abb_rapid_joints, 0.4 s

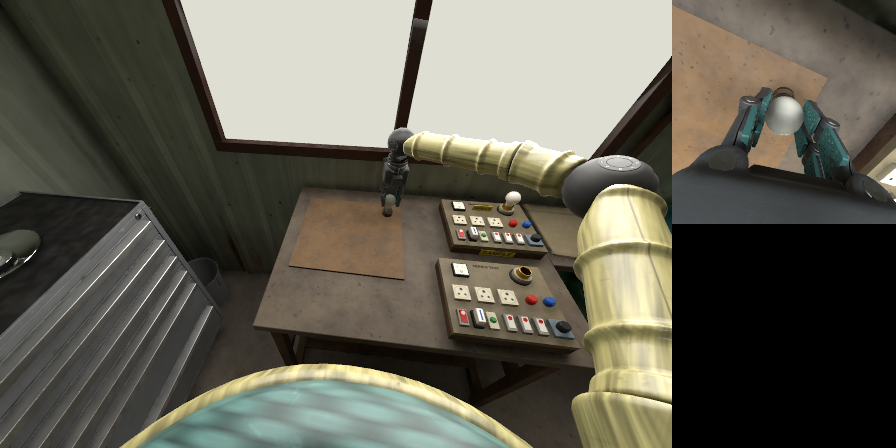R joints 95 23 72 74 99 76 41, 896 -63 86, 0 0 -100, 14 -99 0, 41. Torso joints 640. Base. Camera 131 14 691, 70 12 -71, 17 -99 0
MoveAbsJ [95.5,23.2,72.4,74.2,99.3,76.4,41.3], vmax, fine, tool0;
g_MoveTo 41.3;
Set_torso [640.2];
Set_base [0.0,0.0,0.0];

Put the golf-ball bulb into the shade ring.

MoveAbsJ [97.8,31.6,72.6,84.2,98.0,77.3,13.8], vmax, fine, tool0;
g_MoveTo 37.8;
